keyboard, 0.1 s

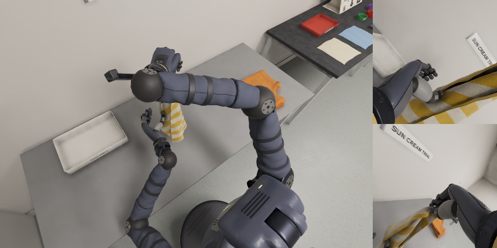R -67 430 468, 8 88 46, 15 -47 87, 0, tips 12 39 125, 21 51 126, 1 52 127, -12 47 122, -28 49 109. L -132 671 464, 21 0 98, 98 0 -21, 42, tips 15 -18 124, 21 -75 125, 4 -75 125, -12 -76 122, -28 -78 109. Base. Camera 1817, 0 86 52, 100 0 0

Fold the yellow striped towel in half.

-
